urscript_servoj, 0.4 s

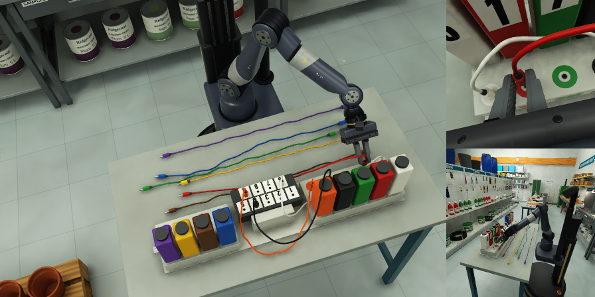R joints -43 31 84 -49 39 74, 551 307 114, 71 0 -71, 1 -100 1, 15. Torso joints 378. Base. Camera 1222 -237 1443, -55 7 -83, 27 96 -10
servoj([-0.7428, 0.5353, 1.4737, -0.8526, 0.6871, 1.2843])
rq_move(220)
set_torso([0.378])
set_base([0.000, 0.000, 0.0000])

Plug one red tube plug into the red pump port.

servoj([-0.7491, 0.5785, 1.5145, -0.9655, 0.6435, 1.4121])
rq_move(255)
